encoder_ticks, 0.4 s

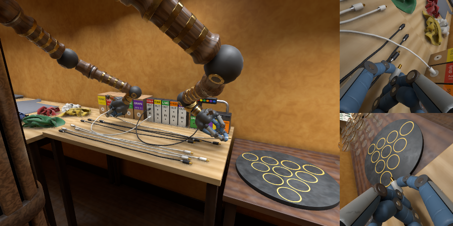R joints 59 57 -114 86 18 -104 -44, 610 -540 67, 0 -78 -62, 3 62 -78, 0, tips 0 24 140, 14 0 177, 0 -24 100, -15 0 178. L joints 19 60 -109 67 43 -110 -26, 664 258 66, -4 78 -62, -5 62 78, 0, tips 0 -23 141, 16 0 178, 0 24 102, -14 -1 177. Torso joints 525. Base. Camera -224 -607 429, 87 39 -29, 41 -91 1
2721,2697,751,3025,2255,867,1542,0,0,24,140,14,0,177,0,-24,100,-15,0,178,2266,2728,812,2813,2541,802,1757,0,0,-23,141,16,0,178,0,24,102,-14,-1,177,525,0,0,2048

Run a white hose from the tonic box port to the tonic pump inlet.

2908,2722,618,3258,2231,820,1591,0,0,33,128,-5,1,165,0,-25,110,3,0,167,2319,2779,723,2984,2620,802,1854,0,0,-33,127,-1,0,168,0,25,111,2,0,168,525,0,0,2048
